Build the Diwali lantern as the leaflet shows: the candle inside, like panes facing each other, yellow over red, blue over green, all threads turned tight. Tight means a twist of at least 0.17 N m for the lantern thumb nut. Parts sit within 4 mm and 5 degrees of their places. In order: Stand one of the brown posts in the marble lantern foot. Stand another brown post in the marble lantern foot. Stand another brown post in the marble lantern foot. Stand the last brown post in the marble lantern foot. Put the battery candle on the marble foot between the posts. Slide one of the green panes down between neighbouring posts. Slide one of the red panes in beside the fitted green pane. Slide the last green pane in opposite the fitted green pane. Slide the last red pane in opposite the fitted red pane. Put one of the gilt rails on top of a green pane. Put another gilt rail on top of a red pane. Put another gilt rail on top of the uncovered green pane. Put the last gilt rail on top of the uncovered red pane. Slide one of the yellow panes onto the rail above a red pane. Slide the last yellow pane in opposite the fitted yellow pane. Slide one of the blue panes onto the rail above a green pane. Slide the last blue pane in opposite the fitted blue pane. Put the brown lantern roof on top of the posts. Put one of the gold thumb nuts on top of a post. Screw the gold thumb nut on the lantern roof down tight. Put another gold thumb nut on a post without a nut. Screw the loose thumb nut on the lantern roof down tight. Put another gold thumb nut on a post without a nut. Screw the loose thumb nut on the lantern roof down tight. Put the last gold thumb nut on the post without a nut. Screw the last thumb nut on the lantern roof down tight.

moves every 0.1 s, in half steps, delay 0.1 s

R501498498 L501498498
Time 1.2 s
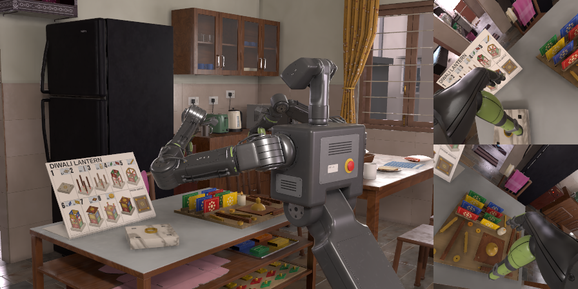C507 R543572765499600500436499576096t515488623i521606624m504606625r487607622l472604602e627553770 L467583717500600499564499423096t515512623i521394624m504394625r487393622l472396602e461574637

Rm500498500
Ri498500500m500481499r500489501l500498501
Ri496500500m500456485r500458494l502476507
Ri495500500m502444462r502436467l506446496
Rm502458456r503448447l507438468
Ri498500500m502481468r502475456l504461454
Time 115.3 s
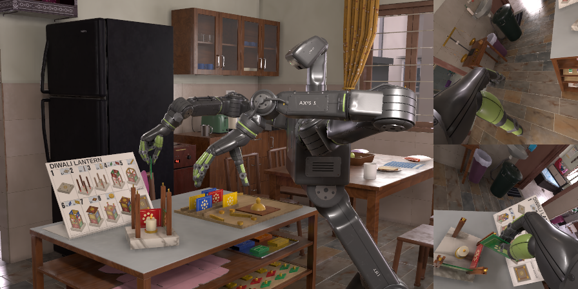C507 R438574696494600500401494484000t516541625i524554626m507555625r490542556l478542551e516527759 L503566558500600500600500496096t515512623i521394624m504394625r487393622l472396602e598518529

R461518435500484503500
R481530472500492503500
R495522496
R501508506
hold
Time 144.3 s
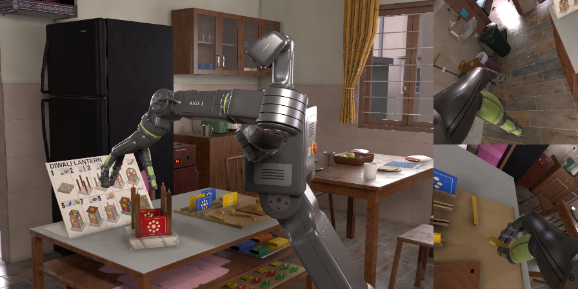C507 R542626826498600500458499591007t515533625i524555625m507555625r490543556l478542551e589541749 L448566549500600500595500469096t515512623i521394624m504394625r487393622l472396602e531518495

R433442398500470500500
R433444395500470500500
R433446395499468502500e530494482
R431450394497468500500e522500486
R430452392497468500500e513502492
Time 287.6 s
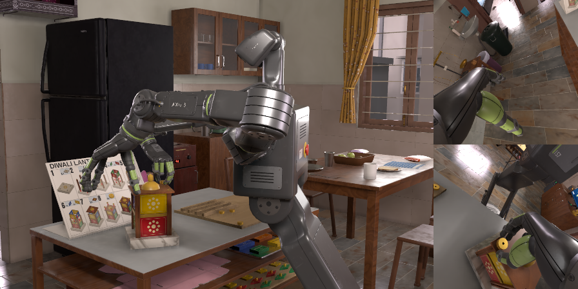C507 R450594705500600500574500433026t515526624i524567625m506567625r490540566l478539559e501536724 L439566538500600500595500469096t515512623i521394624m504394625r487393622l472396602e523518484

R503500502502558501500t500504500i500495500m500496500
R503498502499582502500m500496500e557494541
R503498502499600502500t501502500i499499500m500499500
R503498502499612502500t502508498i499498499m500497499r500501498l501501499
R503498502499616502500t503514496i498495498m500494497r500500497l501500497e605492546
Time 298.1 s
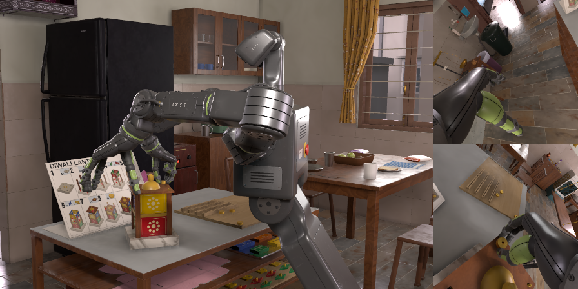C507 R450594706499600500572500569017t516530625i524564626m506561625r490543556l478542551e496522717 L439566538500600500595500469096t515512623i521394624m504394625r487393622l472396602e523518484

R504498501498416499500t499495500i500505500m500507500r500500501
R503498502500396500500t499493499i500506499m500507500r500499502l500499501
R503498502499388502500t499495499m500505500r500498506l501498505e556476538
R503500502499384502500t500498500i499502500r500499504l500499504e573494553
R503498502500382500500r500499506l501499506
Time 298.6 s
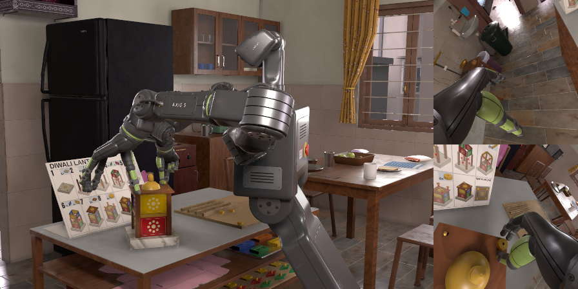C507 R450594706499600499493501600032t515523624i524570625m506569625r490541559l478540554e506517723 L439566538500600500595500469096t515512623i521394624m504394625r487393622l472396602e523518484

R503500500500382500500i500499500r500499505e599532564
R503498500499384502500i500499500l501499503
R503498502499392502500r500500502
R502498504500400500500r500500501l500500501
R500498503499412502500l500500501
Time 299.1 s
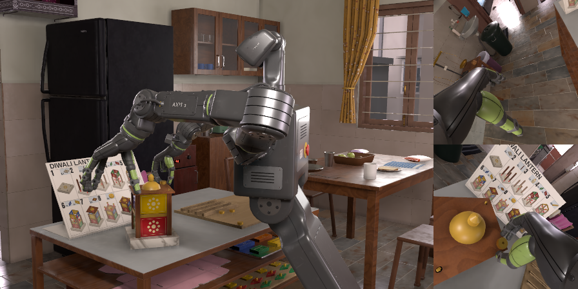C507 R450594706500600500409500542031t515523624i524570626m506570625r490540565l479539559e531523738 L440566538500600500595500469096t515512623i521394624m504394625r487393622l472396602e523518484

R499500502499424502500
R500500503497432500500
R500498503498436499500
R499500504500438500500e506520505
R499498502499436502500
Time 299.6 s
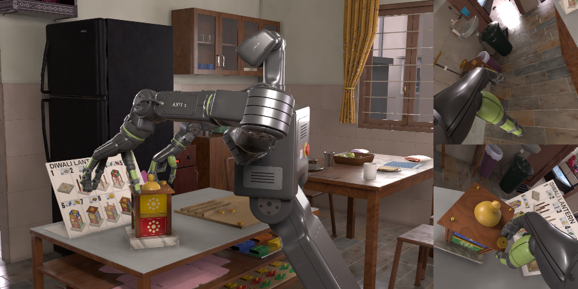C507 R450594706500600500403500475031t515523624i524570626m506570625r490540566l479539559e542527741 L440566538500600500595500469096t515512623i521394624m504394625r487393622l472396602e523518484

R500498503499436502500
R500498500500430500500
R500500500500420500500
R501500498500414500500
R501498498500404500500
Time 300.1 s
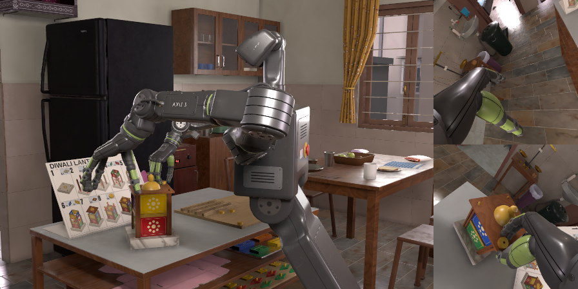C507 R450594707500600500440500420031t515523624i524570626m506570625r490540566l479539559e536533741 L440566538500600500595500469096t515512623i521394624m504394625r487393622l472396602e523518484

R500498500500390500500e406512469
R500500500500382500500
R500498497500380500500e395502447
R501500498502382501500
R503498500503384500500
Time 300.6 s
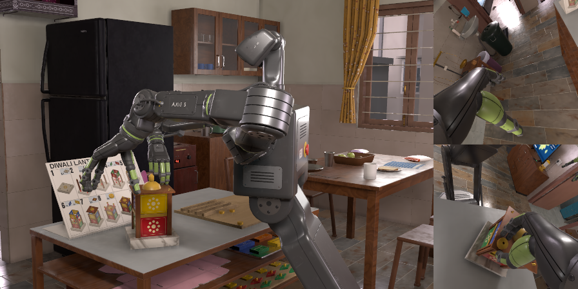C507 R449594706499600499539499408031t515523624i524570626m506570625r490540566l479539559e512536732 L439566538500600500595500469096t515512623i521394624m504394625r487393622l472396602e523518484

R504498501503416500500e444492457
R503498502503464500500
R502498504503492500500
hold
hold
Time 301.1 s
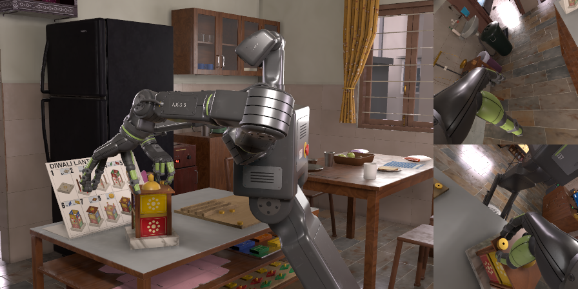C507 R450594706499600499578500437031t515523624i524570626m506570625r490540566l479539559e501536724 L440566538500600500595500469096t515512623i521394624m504394625r487393622l472396602e523518484

hold
R503498500500506500500t500505500i500494500m500496500
R503498500500514500500
R503498502500524500500t500505500i500494500m500496500
R503498502500534500500t500505500i500495500m500495500
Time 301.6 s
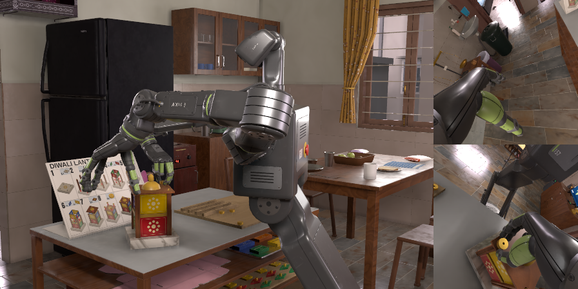C507 R449594706499600500573500431023t515527624i524565626m506566625r490540566l479539559e501536724 L439566538500600500595500469096t515512623i521394624m504394625r487393622l472396602e523518484

R503498502500556500500
R503500502502580501500t500500499i500498499m500498500e555498540
R503500502500600503500t501506498i499496498m500499499l500500499
R503498502499612502500t502512496i499495498m500496498r500500497l500500497
R503498502499618502500t502517495i499493498m500494497l501500497e605492546
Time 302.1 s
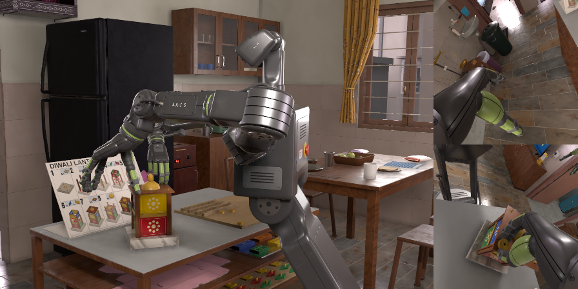C507 R450594706499600501512501401018t514529624i524561625m506564625r490540566l478539559e514536733 L439566538500600500595500469096t515512623i521394624m504394625r487393622l472396602e523518484

R503498502499614502500t503515496m500493497r500500497
R503498500499602502500r500500497l501501498
R503498500499588502500l501501498e564478514
R503498500500580503500i498493498r500500497l500500498
R501498498500574503500r500500497l500500498e535472503
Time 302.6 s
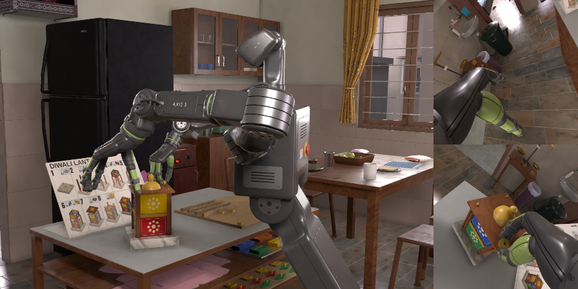C507 R450594706500600500426500433016t515531624i524561625m506564625r490540561l479540555e536533741 L440566538500600500595500469096t515512623i521394624m504394625r487393622l472396602e523518484

R501498498499568502500
R503498500500564500500r500501497l500501498e510492500
R503500500500566500500e503518502
R502500501500572500500e498526503
R500498503500576500500r500501499l500501499
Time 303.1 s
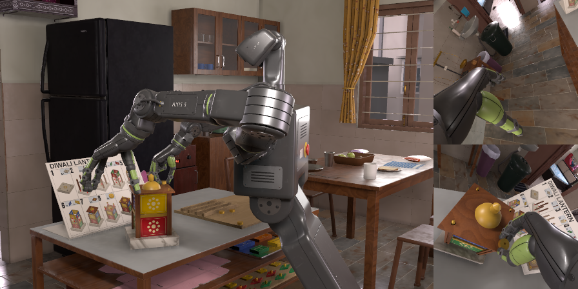C507 R450594706499600500401499490016t515531624i524561625m506564625r490541557l479541552e542530742 L440566538500600500595500469096t515512623i521394624m504394625r487393622l472396602e522518484

R502498501500582500500
R500498500500592500500
R500500500500600500500r499501499
R500500500500608500500e401486466
R500498500501614498500
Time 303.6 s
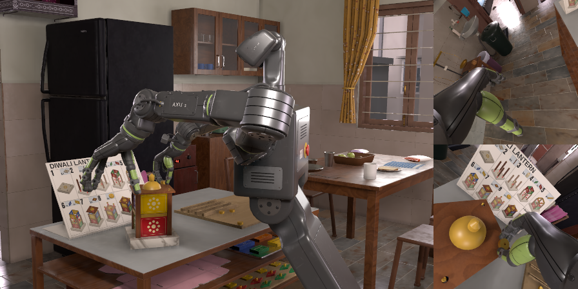C507 R450594706498600499426500567016t515531624i524561625m506564625r490542556l478542551e530531739 L440566538500600500595500469096t515512623i521394624m504394625r487393622l472396602e523518484

R500498500501618498500
R501500498501618498500e407500448
R504500498500616497500e414464435
R504500501500616497500e428446433
R503498502501618498500e441460438
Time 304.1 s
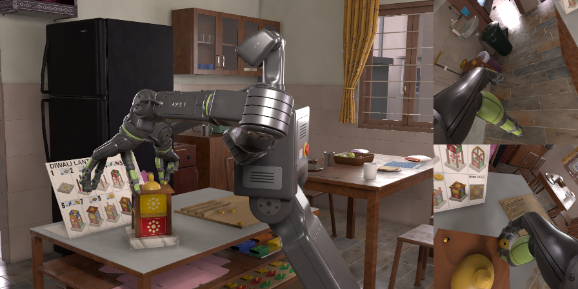C507 R450594705498600499525501597016t514531624i524560625m506564625r490542556l478542551e505527726 L439566538500600500595500469096t515512623i521394624m504394625r487393622l472396602e522518484

R502498501500606500500e457484454
R502498501500564500500
hold
hold
hold
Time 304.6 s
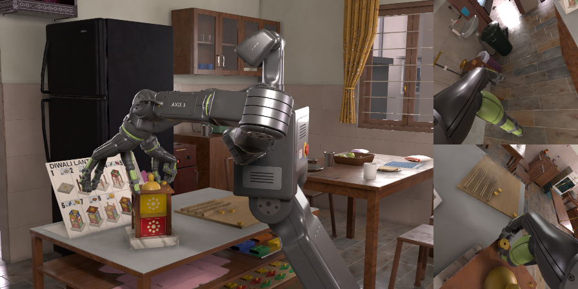C507 R450594705499600500577501564016t514531624i524561625m506564625r490542556l478542551e496523717 L439566538500600500595500469096t515512623i521394624m504394625r487393622l472396602e523518484

R502498501500500500500
R502498501500498500500t503509498i499495498m500495498
R502498501500488500500t501503500i500498500m500498500
R503498502500472500500t500499500i500501500m500501500e506486502
R504498501500444500500t499497500i500503500m500504500
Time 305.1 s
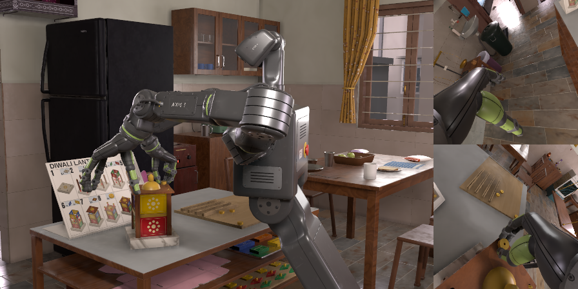C507 R450594705499600500572501569018t515530624i524561625m506564625r490542556l478542551e496522717 L439566538500600500595500469096t515512623i521394624m504394625r487393622l472396602e523518484

R504500501500416500500t499495500i500507500m500506500r500500501
R503500502500398500500t499494500i500508500m500506500r500498503l500498504e542476530
R503500502498388499500t499493500m500502500r500498506l500499503
R504500501498382499500t499494500r500499504l501498504
R504500501500382500500r500500503l501499504e587516563
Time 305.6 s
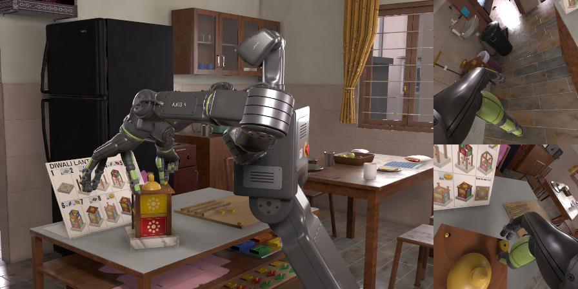C507 R450594706499600499493501600031t515524624i524570625m506570625r490540560l478540554e505517723 L439566538500600500595500469096t515512623i521394624m504394625r487393622l472396602e523518484

R503500502500382500500t500497500r500500502l501499504e601534565
R503500502499384502500r500500502l500500503
R503498502499392502500r500500502
R503498502499398502500t500503500i500498500m500499500r500500503
R500500500499410502500t500510499i500493499m500496499r500500501l501500499
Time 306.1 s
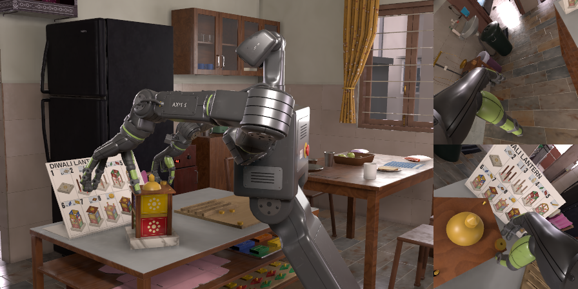C507 R450594706500600500409500542036t515520624i523573626m506570625r490540564l478539559e531523738 L440566538500600500595500469096t515512623i521394624m504394625r487393622l472396602e522518484

R501500496499424502500t501516497i500489498m500493498r500500497l501501497
R501500488497430500500t501514497i501488498r500500497
R502500484496432499500t500495501i501496499m500504501r500500502l500500502
R505502484497434498500i502498500r500500502l500499503e502518504
R509504484497434498500t499488503i503499500r500500502e495528504
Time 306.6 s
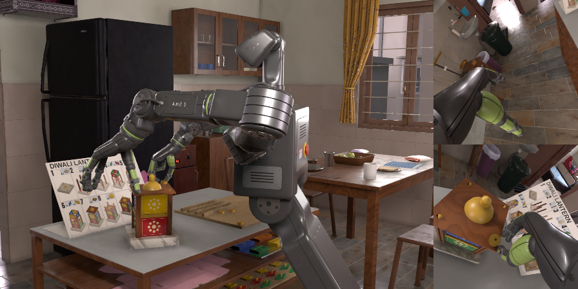C507 R449593708498600501403498476022t516531623i520570625m506566624r490540564l479540558e542527741 L439566539500600500595500469096t515512623i521394624m504394625r487393622l472396602e522518484

R509506484497434498500t499495501i504499500r500500501e486530502
R509508484498428496500t500499500i505499500e470524498
R512510484497420493500
R513512482499414492500i506501501
R515514483500402493500i506504502
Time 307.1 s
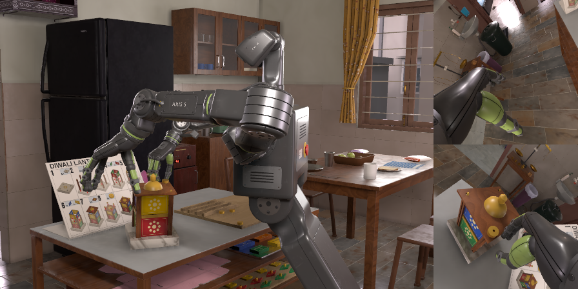C507 R448592708496600501437498422027t515524624i521563623m506570625r490540566l478539559e537532741 L439566539500600500595500469096t515512623i521394624m504394625r487393622l472396602e523518484

R509508487499388494500i506507502e402512468
R502500494500382497500i501503500e393506457
R500500497500382497500i501502500
R500500500500382497500i499501500e399506442
R501500498501380496500
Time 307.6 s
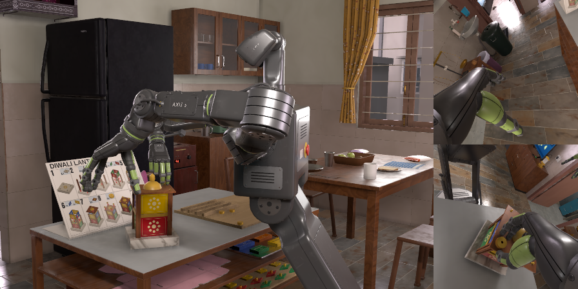C507 R450594706498600500536501407031t515524624i526570625m506570625r490540566l478539559e514536733 L439566538500600500595500469096t515512623i521394624m504394625r487393622l472396602e523518483

R503500500502412497500
R503500500501460498500
Ri499500500
hold
hold
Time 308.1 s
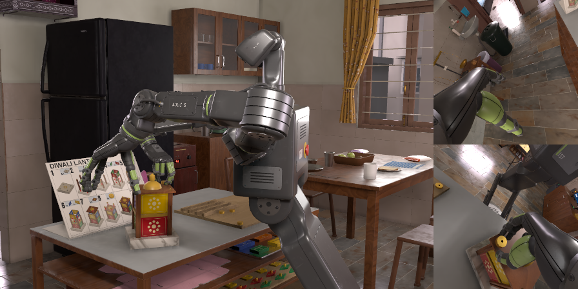C507 R450594706499600500578501437031t515524624i525570625m506570625r490540566l478539559e501537724 L440566538500600500595500469096t515512623i521394624m504394625r487393622l472396602e523518484

Ri499500500
Ri499500501
hold
hold
hold
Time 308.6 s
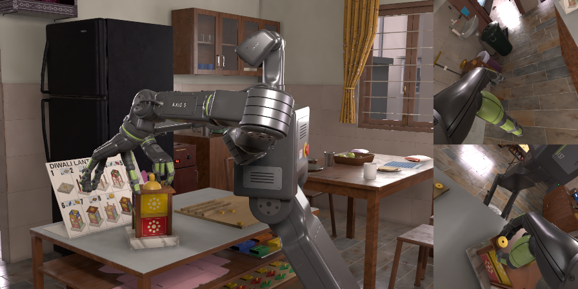C507 R450594706499600500577501437031t515524624i524570626m506570625r490540566l478539559e501537724 L439566538500600500595500469096t515512623i521394624m504394625r487393622l472396602e523518484

R503500502500500500500
hold
hold
Ri500500499
R504500501500504500500t500509500i500493499m500495500
R508498503500510500500e510494507
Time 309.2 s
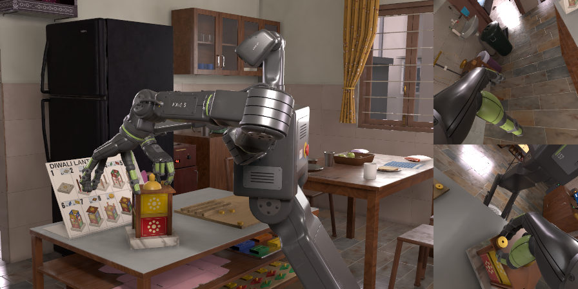C507 R450594706499600500577500437031t515524624i523570626m506570625r490540566l478539559e501537724 L439566538500600500595500469096t515512623i521394624m504394625r487393622l472396602e523518484

R508498503499518502500t500504500i500496500e516490512
R506498502499524502500t500497500i500501500m500495500e515496513
R504498501500540500500t500499500i500499500m500498500
R503498502500568500500t501506499i500497499m500498499
R503500502500590500500t501513497i499494499m500497498r500500497l501500498
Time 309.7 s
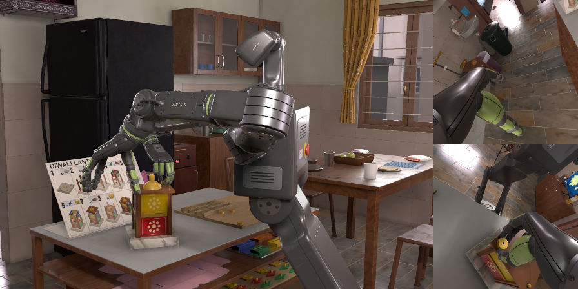C507 R450594706499600500562500422021t515528624i524565625m506563625r490540566l478539559e505536727 L439566538500600500595500469096t515512623i521394624m504394625r487393622l472396602e523518484

R503498502499606502500t502516495i499492498m500495497e585494549
R503498502499614502500m500494498r500500497l501501497
R503498502500616503500t503514496m500493498r500500497l501500497
R503498502500610503500e597486530
R503498500499596502500r500500497l500500498
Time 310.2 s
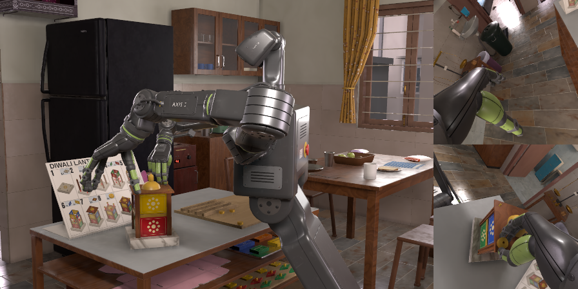C507 R451594707500600501471501404017t514532624i524564625m506563625r490540562l479540556e527535739 L440566538500600500595500469096t515512623i521394624m504394625r487393622l472396602e523518484

R503498500499586502500t504514496r500501497l500500498e559478511
R503498500500578503500
R503498500502570501500r500501497l500501498
R501498498500566500500
R501500498498566499500t503510497i499494498m499496498r500501498l500501498e509502501
